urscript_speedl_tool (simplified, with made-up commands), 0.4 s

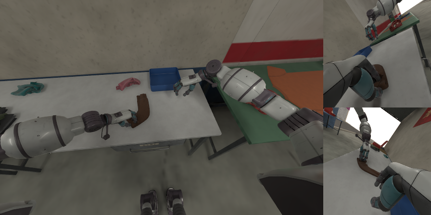R 139 565 527, -25 97 -1, -97 -25 1, 37, tips 22 29 153, 30 86 155, 6 87 154. L -205 660 347, 17 97 15, -71 23 -66, 21, tips 21 -36 153, 30 -76 155, 6 -79 155. Base. Head -6 54. Camera 1486, 0 81 58, 100 0 0

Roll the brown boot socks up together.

right: speedl(in_tool([0.000, 0.000, 0.000, 0.00, 0.00, 0.00]), a=5)
right: rq_move(176)
right: set_thumb([0.000, 0.000, 0.000])
right: set_index([0.000, 0.000, 0.000])
right: set_middle([0.000, 0.000, 0.000])
left: speedl(in_tool([-0.001, -0.006, 0.003, 0.08, 0.01, 0.00]), a=5)
left: rq_move(240)
left: set_thumb([0.001, -0.009, 0.000])
left: set_index([0.000, 0.017, 0.000])
left: set_middle([0.000, 0.017, 0.000])
set_base([0.000, 0.000, 0.000])
set_head([0.00, 0.00])
